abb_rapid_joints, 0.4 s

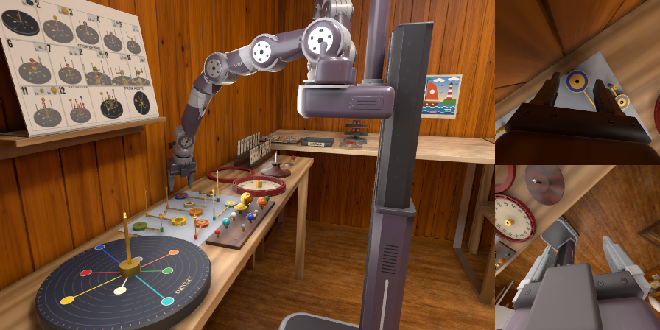R joints 66 16 29 121 0 15 -38, 177 -447 297, 0 0 -100, -47 -88 0, 94. L joints -9 96 -6 60 57 16 92, 602 49 55, 30 -28 -91, -69 -72 -1, 64. Torso joints 929. Base. Camera -37 1040 426, 33 -91 -24, -94 -34 0
T_ROB_R: MoveAbsJ [65.8,15.7,28.8,120.6,0.1,14.9,-37.7], vmax, fine, tool0;
T_ROB_R: g_MoveTo 94.0;
T_ROB_L: MoveAbsJ [-9.2,96.2,-5.6,59.9,57.1,15.8,91.7], vmax, fine, tool0;
T_ROB_L: g_MoveTo 63.8;
Set_torso [928.8];
Set_base [0.0,0.0,0.0];

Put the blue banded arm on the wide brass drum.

T_ROB_L: MoveAbsJ [-9.3,103.6,-7.4,52.6,51.7,16.9,97.5], vmax, fine, tool0;
Set_base [-0.1,0.0,0.0];
